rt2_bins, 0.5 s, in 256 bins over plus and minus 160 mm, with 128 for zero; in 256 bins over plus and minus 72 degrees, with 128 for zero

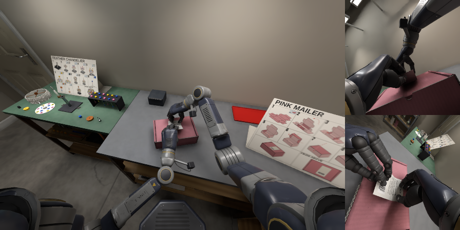R 554 -20 894, 0 1 -100, 20 98 1, 24, tips 15 27 124, 21 66 125, 4 67 125, -12 67 122, -27 69 109. L 480 -21 918, 86 -21 -47, -49 -8 -87, 0, tips 15 -41 124, 21 -51 125, 4 -51 126, -12 -46 121, -27 -49 109. Base. Head 0 47. Camera 111 0 1423, 68 0 -73, 0 -100 0

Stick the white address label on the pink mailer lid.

0 128 128 128 128 128 128 189 128 128 128 128 128 128 128 128 128 128 128 128 128 128 128 128 128 128 128 128 128 255 128 140 132 129 118 132 128 123 130 128 127 128 128 127 128 128 128 128 128 128
